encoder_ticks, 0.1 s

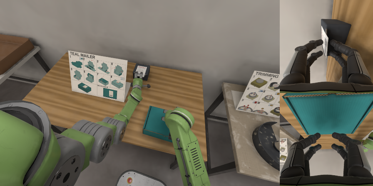R joints -32 -41 67 90 18 -108 -28, 454 -45 956, 51 0 -86, -1 100 -1, 29, tips 18 -23 147, 18 23 146, -18 23 147, -18 -23 147. L joints 0 32 -13 50 -118 -16 130, 777 250 856, 96 21 -21, -20 -4 -98, 17, tips 18 17 146, 18 -17 147, -18 -17 147, -18 17 147. Torso joints 749. Base. Camera 104 23 1587, 57 19 -80, 31 -95 0
1682,1580,2811,3068,2258,824,1734,29,18,-23,147,18,23,146,-18,23,147,-18,-23,147,2048,2418,1903,2622,703,1861,3522,17,18,17,146,18,-17,147,-18,-17,147,-18,17,147,749,0,0,2048

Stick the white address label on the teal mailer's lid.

1682,1580,2811,3068,2258,824,1734,30,18,-23,147,18,23,146,-18,23,146,-18,-23,147,2048,2417,1903,2623,705,1861,3521,7,18,12,147,18,-11,147,-18,-12,147,-18,12,147,749,0,0,2048
